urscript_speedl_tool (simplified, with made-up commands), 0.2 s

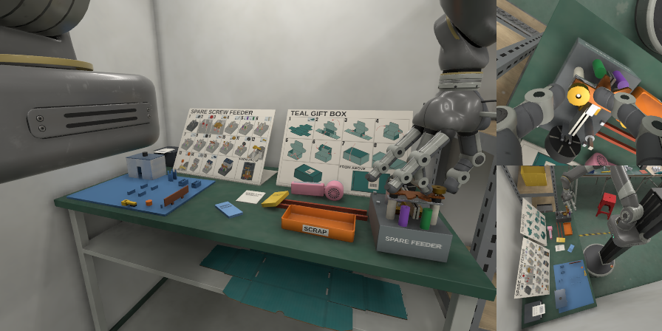R 373 176 474, 0 100 -1, -99 0 -13, 31, tips 0 -28 176, 30 124 157, 0 26 179, -30 124 157. Base. Camera 1130, 0 27 96, 100 1 0

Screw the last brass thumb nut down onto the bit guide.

speedl(in_tool([0.000, 0.000, 0.000, -0.03, -0.03, 0.11]), a=5)
rq_move(222)
set_thumb([0.000, 0.030, 0.000])
set_index([0.000, 0.000, 0.000])
set_middle([0.000, -0.030, 0.000])
set_ring([0.000, 0.000, 0.000])
set_base([0.000, 0.000, 0.00])
